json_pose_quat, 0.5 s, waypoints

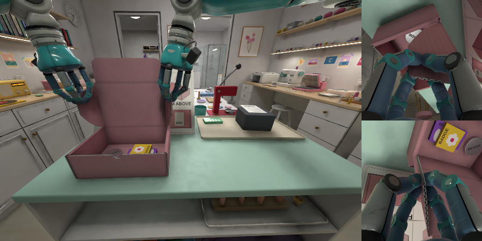R 501 -75 185, 4 20 -98, 60 78 19, 3, tips 0 -7 122, 8 0 123, 0 9 122, -8 0 123. L 549 166 180, -4 -19 -98, 98 20 -8, 2, tips 0 7 121, 8 0 122, 0 -8 123, -8 0 122. Base. Head -14 24. Camera 166 -22 264, 89 -22 -41, -24 -97 0
{"right": {"position": [0.501, -0.075, 0.185], "rotation": [0.011, -0.315, -0.943, -0.102], "gripper": 0.003, "thumb": [0.000, -0.007, 0.122], "index": [0.008, 0.000, 0.123], "middle": [0.000, 0.009, 0.122], "ring": [-0.008, 0.000, 0.123]}, "left": {"position": [0.549, 0.166, 0.180], "rotation": [0.047, 0.626, 0.774, -0.087], "gripper": 0.002, "thumb": [0.000, 0.007, 0.121], "index": [0.008, 0.000, 0.122], "middle": [0.000, -0.008, 0.123], "ring": [-0.008, 0.000, 0.122]}, "base": [0.000, 0.000, 0.000], "head": [-0.241, 0.421]}

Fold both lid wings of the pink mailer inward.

{"right": {"position": [0.496, -0.055, 0.179], "rotation": [0.004, -0.473, -0.875, -0.107], "gripper": 0.000, "thumb": [-0.001, 0.007, 0.114], "index": [-0.013, -0.001, 0.109], "middle": [-0.003, -0.008, 0.112], "ring": [0.008, -0.001, 0.114]}, "left": {"position": [0.537, 0.151, 0.176], "rotation": [0.056, 0.481, 0.870, -0.091], "gripper": 0.000, "thumb": [0.000, -0.002, 0.116], "index": [-0.009, 0.000, 0.111], "middle": [0.000, 0.009, 0.111], "ring": [0.009, 0.000, 0.111]}}
